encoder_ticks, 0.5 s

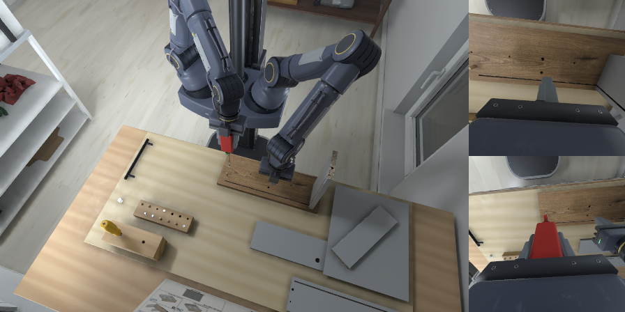R joints -67 41 -26 93 -3 58 45, 383 93 217, 13 -1 -99, 0 100 -1, 42. L joints 34 31 33 113 -50 51 -149, 415 273 87, 0 1 -100, 0 100 1, 0. Torso joints 560. Base. Camera 856 279 988, -48 -17 -86, -30 95 -2
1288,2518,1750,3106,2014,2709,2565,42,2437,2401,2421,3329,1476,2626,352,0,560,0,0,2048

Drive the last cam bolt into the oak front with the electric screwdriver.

1289,2522,1751,3109,2015,2701,2565,32,2437,2402,2421,3329,1476,2626,353,0,560,0,0,2048
